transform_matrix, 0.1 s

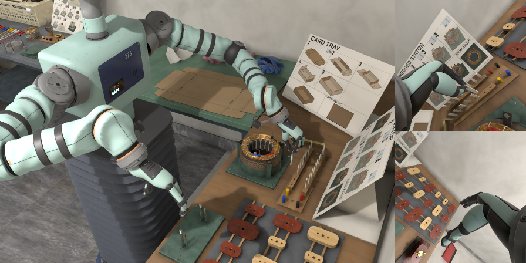R 458 -325 1165, 0 0 -100, 100 0 0, 81, tips 13 -10 103, 18 89 104, 3 90 105. L 572 199 948, 7 0 -100, -100 1 -7, 0, tips 13 -33 104, 14 -45 105, 5 -37 59. Base. Camera 835 -728 1765, -45 65 -61, 85 52 -7
right matrix: 0.001 1.000 -0.003 0.458 1.000 -0.001 0.003 -0.325 0.003 -0.003 -1.000 1.165; gripper: 0.081; thumb: 0.013 -0.010 0.103; index: 0.018 0.089 0.104; middle: 0.003 0.090 0.105
left matrix: -0.010 -0.997 0.073 0.572 -1.000 0.010 0.001 0.199 -0.001 -0.073 -0.997 0.948; gripper: 0.000; thumb: 0.013 -0.033 0.104; index: 0.014 -0.045 0.105; middle: 0.005 -0.037 0.059
base: 0.000 0.000 0.000

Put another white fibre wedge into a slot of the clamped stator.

right matrix: 0.001 1.000 -0.001 0.457 1.000 -0.001 0.002 -0.325 0.002 -0.001 -1.000 1.166
left matrix: -0.251 -0.966 0.063 0.541 -0.968 0.251 -0.011 0.200 -0.005 -0.064 -0.998 0.983; thumb: 0.013 -0.036 0.103; index: 0.014 -0.043 0.105; middle: 0.005 -0.037 0.060
